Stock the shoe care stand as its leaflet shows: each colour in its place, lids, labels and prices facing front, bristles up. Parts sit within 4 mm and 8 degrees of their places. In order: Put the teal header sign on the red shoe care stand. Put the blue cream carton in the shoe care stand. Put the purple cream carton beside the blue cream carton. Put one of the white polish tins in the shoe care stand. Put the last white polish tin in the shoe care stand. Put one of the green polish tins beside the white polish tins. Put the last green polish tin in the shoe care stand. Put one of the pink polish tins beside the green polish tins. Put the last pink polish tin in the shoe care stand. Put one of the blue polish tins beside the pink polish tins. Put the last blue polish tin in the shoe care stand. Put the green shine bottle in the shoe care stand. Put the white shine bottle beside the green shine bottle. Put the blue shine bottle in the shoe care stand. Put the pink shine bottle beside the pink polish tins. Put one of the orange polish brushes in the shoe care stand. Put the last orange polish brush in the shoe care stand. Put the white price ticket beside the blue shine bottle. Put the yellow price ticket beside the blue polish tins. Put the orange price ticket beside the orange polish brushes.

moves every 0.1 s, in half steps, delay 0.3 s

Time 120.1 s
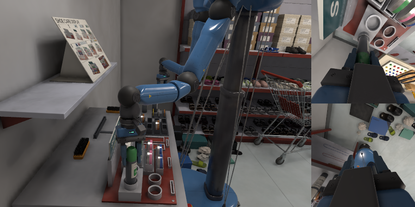C520 R521627681500600500579500562059e571571619 L485614403506598481595500530040e538556470

L500510500
L500502500
hold
hold
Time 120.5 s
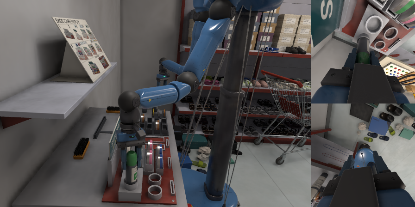C520 R521627681500600500579500562059e571571619 L485618403506598481595500530040e538555470

L502500500500500500512
hold
hold
L500500500
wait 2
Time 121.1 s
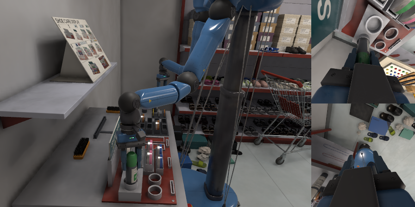C520 R521627682500600500579500562059e571571619 L485618403506598481595500530041e538556470

L500494500
L500480500
L500464500
L500452500
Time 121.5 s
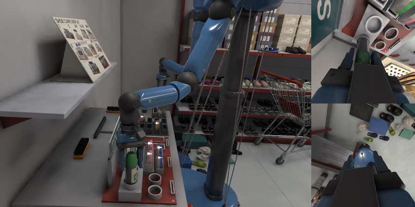C520 R521627681500600500579500562059e571571619 L485618403506598481595500530052e538556470

L500446500
L500444500
L501442504
L498438518498500502500
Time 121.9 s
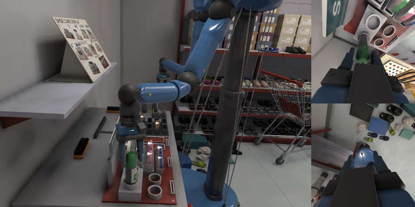C520 R521627681500600500579500562059e571571619 L485610403506598481595500530052e538556470

L494438540497500504510
L490450569495500505500
L489466598495500507500
L490484612495500507500
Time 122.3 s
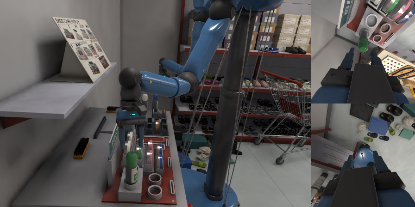C520 R521627681500600500579500562059e571571619 L485596406505598480595502530052e538556471

L491498616496500507500
L493508617498500508500
L493514615499500506500
L495520615501500506500
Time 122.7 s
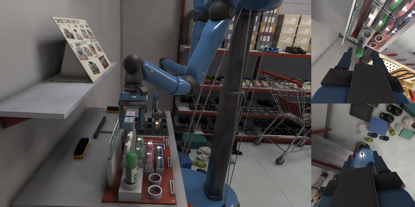C520 R521627682500600500579500562059e571571619 L482590431499597475595509530062e544564486

L497522616501500506500
L499524618503500507500
L499524618503500507500
L501524616505502505500
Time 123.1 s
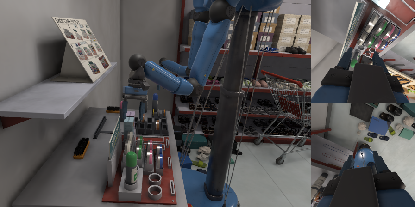C520 R521627681500600500579500562059e571571619 L481594456494596474594514530062e553568498

L503524617505502503500
L503524617507500504500
L503524617510498502500
L505522619512492502500
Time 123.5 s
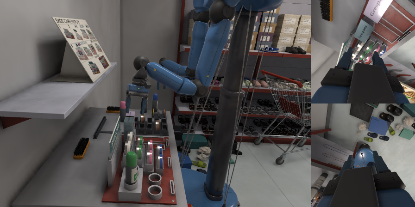C520 R521627682500600500579500562059e571571619 L481598479490597476594517530062e560570504

L506520622514484501500
L506518622516476499500
L506514622518470500500
L508510622521464498500
